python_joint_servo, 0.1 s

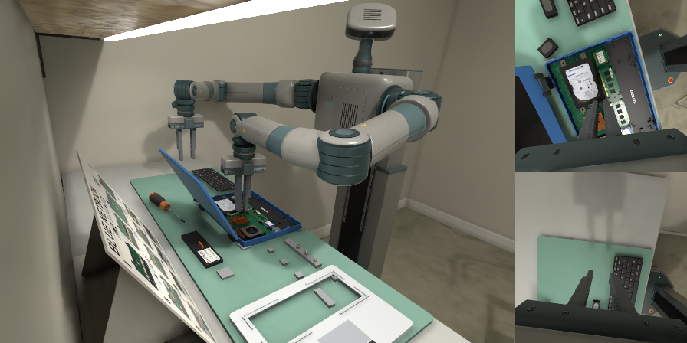R joints 81 64 -78 111 -92 95 -42, 547 -390 101, 0 0 -100, -100 2 0, 38. L joints 82 16 -89 108 82 -91 170, 514 -10 40, 0 0 -100, -98 19 0, 13. Torso joints 665. Base. Camera 955 699 462, -54 -77 -34, -83 55 6
right.servo_j([1.420, 1.110, -1.363, 1.930, -1.613, 1.660, -0.735])
right.gripper.move(0.038)
left.servo_j([1.429, 0.285, -1.561, 1.884, 1.428, -1.585, 2.974])
left.gripper.move(0.013)
torso.move(0.665)
base.move(0.000, 0.000, 0.000)

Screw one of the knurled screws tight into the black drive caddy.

left.servo_j([1.437, 0.283, -1.570, 1.883, 1.433, -1.577, 2.768])
left.gripper.move(0.000)
